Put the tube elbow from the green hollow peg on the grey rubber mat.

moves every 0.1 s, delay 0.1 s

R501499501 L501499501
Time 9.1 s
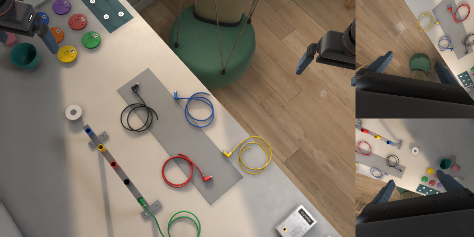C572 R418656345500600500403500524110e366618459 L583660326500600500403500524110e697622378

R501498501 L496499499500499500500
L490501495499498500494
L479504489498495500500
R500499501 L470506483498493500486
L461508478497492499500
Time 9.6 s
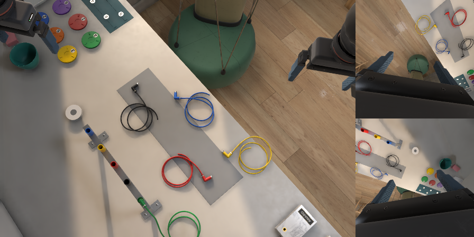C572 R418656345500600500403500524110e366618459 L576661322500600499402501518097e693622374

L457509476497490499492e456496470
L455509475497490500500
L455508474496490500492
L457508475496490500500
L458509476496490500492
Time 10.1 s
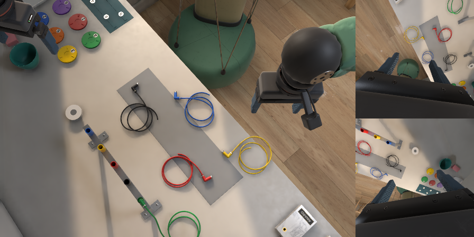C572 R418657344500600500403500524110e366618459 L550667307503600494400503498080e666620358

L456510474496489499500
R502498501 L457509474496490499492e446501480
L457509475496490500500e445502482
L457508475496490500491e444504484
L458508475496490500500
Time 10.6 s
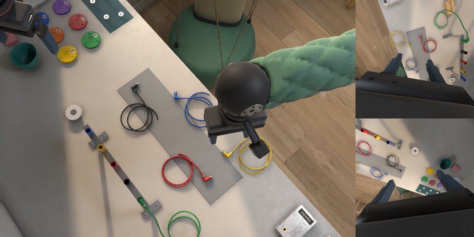C572 R418657345500600500403500524110e366618459 L527673293506599489402504480055e644619349

L458509475496490500492
L458509474496490500500
L458509474496490500492
L457510474496490500500
L457512474496490500497
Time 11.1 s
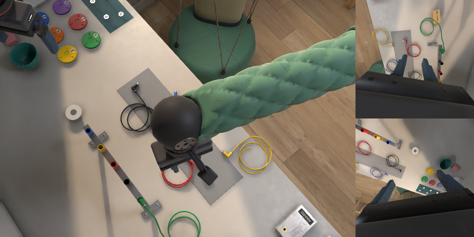C572 R418656345500600500403500524110e366618459 L503679279510598485408503461039e615621344

L458514475496490499500
L459517475496489499500
L465521478496490500500
R502498501 L471526481496491500500
L483524487496493500500
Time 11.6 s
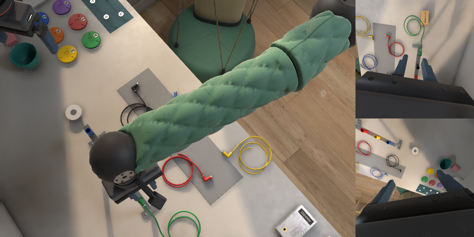C572 R418657345500600500403500524110e366618459 L480690266514597482417502444036e582628346

L493519493497495500500
L501511497
R503497501
hold
hold
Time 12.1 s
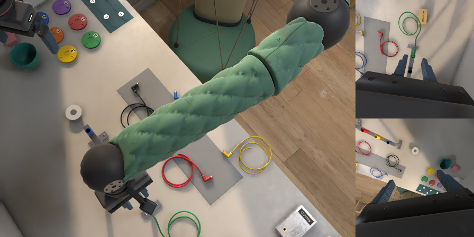C572 R418656345500600500403500524110e366618459 L476697262516597480421500439036e572634348

L501500501
R501499501 L503504499
L506510497499499500495
L508516496
L508520495500499501500
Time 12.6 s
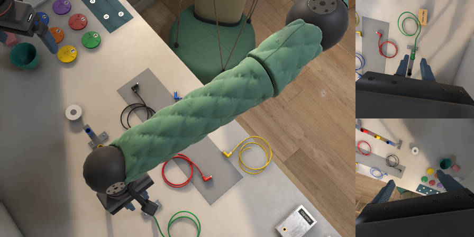C572 R418657345500600500403500524110e366618459 L477701261516596479421500438031e572635348

L507518496
R501498501 L505514498500499500497
L504511499
L503508500
L503503500
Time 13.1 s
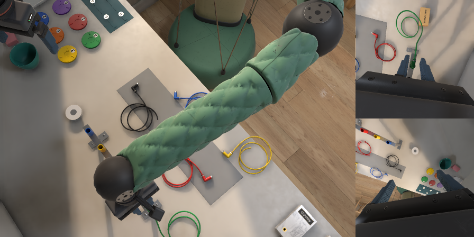C572 R418657345500600500403500524110e366618459 L480711259516597480422500437028e572641348

L502500501
hold
L502498502499500500472
hold
L501498501
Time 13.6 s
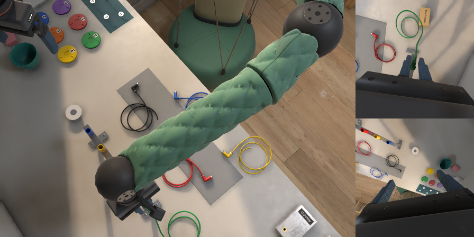C572 R418656345500600500403500524110e366618459 L480711259516596479422500437009e573641347

hold
L501495501
L501490501
R502498501 L501486501
L502484502
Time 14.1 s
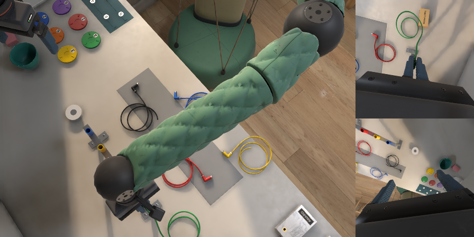C572 R418657345500600500403500524110e366618459 L480708259516596479422499437008e573640347

L502483502
L502483501
L502486501
hold
hold
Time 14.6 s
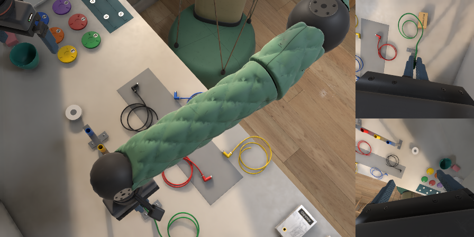C572 R418656345500600500403500524110e366618459 L480701259516596479422499437008e573636347

hold
L501498502
hold
hold
L502498502
L505498508
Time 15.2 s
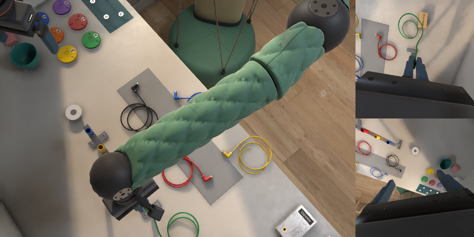C572 R418656345500600500403500524110e366618459 L480701259516596479422499437008e573636347

L509499517500502500500
L514500527500507500500
L516501537499512499500
L519503544499515499500
L520506547499516499500
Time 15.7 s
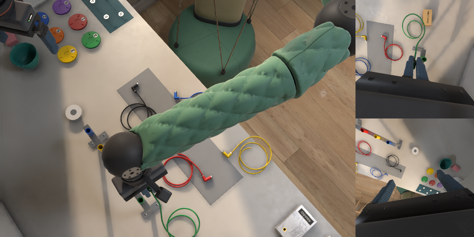C572 R418656345500600500403500524110e366618459 L485702270515596476416499446008e589633344

L520511548499517499500
L518515547499517498500e529503499
L518521544499517498500e523507499
L517527542499517499500e523510500
R501499501 L515534537499517499500e519515500
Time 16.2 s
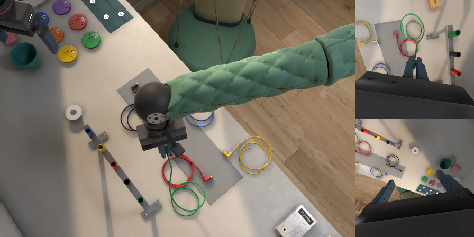C572 R418656345500600500403500524110e366618459 L495710295508595469403500475008e611631343

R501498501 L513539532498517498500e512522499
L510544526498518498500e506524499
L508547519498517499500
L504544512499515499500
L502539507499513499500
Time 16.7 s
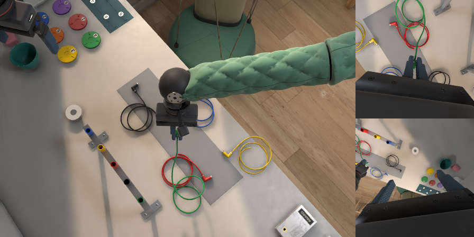C572 R418657345500600500403500524110e366618459 L501735311499593464401503510008e621642343

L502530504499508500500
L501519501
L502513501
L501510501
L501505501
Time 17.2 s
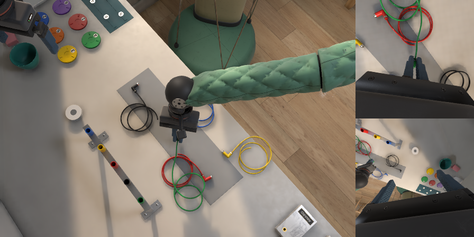C572 R418657345500600500403500524110e366618459 L501749312496593463402503519008e620649343

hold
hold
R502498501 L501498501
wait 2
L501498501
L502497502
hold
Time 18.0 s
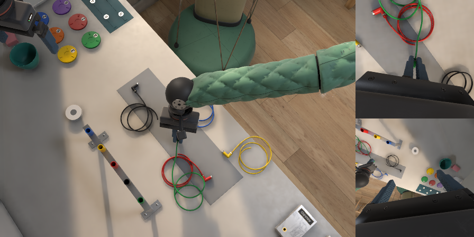C572 R418657345500600500403500524110e366618459 L501749312496593463402503519008e620649343

hold
hold
L501498500500500500522
hold
hold
hold
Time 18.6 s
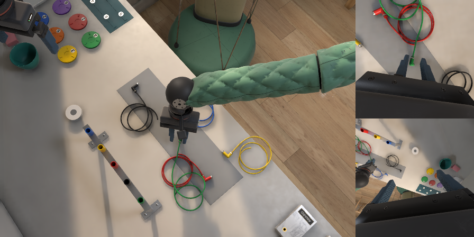C572 R418657345500600500403500524110e366618459 L501749312496593463402503519030e620649343

L501495502
L501489503
L502479504500500500505
L502468506
L502461508500500500513
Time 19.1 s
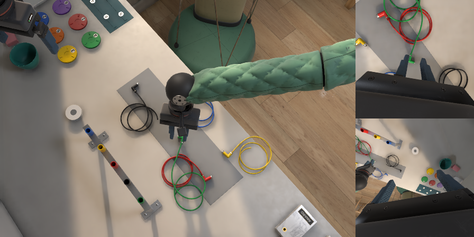C572 R418657345500600500403500524110e366618459 L502741313496593463402503519035e622644343

L502459509
L501464508500500500507
L501474506
L501483503
hold
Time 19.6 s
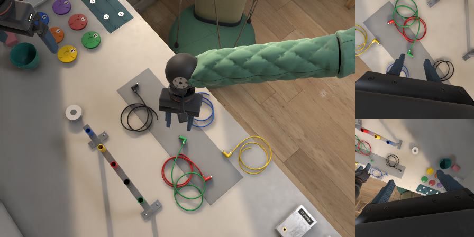C572 R418656345500600500403500524110e366618459 L502725317496593463402503519050e625635344

hold
hold
hold
hold
hold
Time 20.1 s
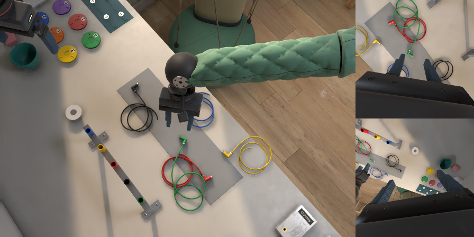C572 R418656345500600500403500524110e366618459 L502725316496593463402503519050e625635344

hold
hold
hold
hold
hold
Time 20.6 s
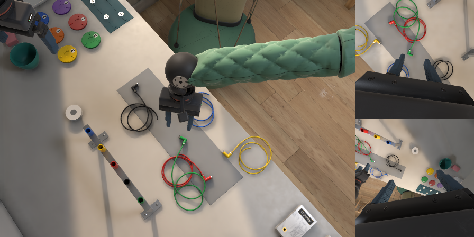C572 R418656345500600500403500524110e366618459 L502725316496593463402503519050e625635344

done
